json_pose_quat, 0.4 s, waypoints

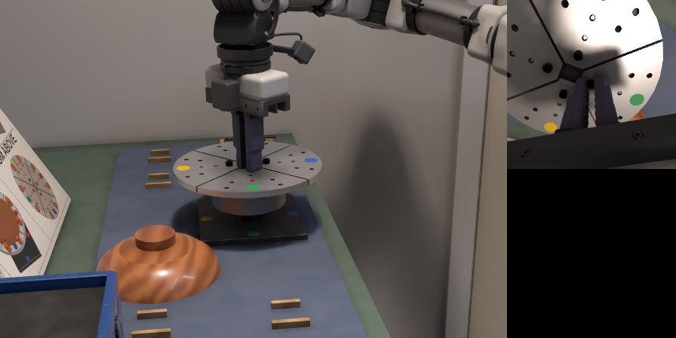R 656 19 110, -1 1 -100, -71 71 1, 9. Camera 589 959 446, 6 -94 -35, -100 -6 -3
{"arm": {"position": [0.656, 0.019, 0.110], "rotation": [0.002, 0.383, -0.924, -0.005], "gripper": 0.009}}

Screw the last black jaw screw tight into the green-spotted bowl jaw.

{"arm": {"position": [0.656, 0.019, 0.109], "rotation": [0.000, 0.069, -0.998, -0.003], "gripper": 0.000}}
